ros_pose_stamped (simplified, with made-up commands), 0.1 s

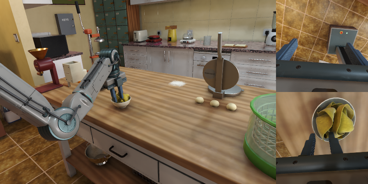R 595 -408 70, 11 -4 -99, 91 -40 12, 30. L 451 379 335, 0 0 -100, 0 -100 0, 110. Camera -95 -826 427, 84 38 -38, 38 -92 -6
right_pose: {position: {x: 0.5951, y: -0.4081, z: 0.0699}, orientation: {x: 0.837, y: 0.544, z: 0.037, w: 0.046}}
right_gripper: {position: 0.0300}
left_pose: {position: {x: 0.4511, y: 0.3785, z: 0.3354}, orientation: {x: -1.000, y: 0.000, z: 0.000, w: 0.000}}
left_gripper: {position: 0.1100}

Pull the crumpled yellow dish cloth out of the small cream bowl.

right_pose: {position: {x: 0.5950, y: -0.4084, z: 0.0678}, orientation: {x: 0.837, y: 0.544, z: 0.032, w: 0.044}}
left_pose: {position: {x: 0.4507, y: 0.3784, z: 0.3356}, orientation: {x: -1.000, y: 0.000, z: 0.000, w: 0.000}}
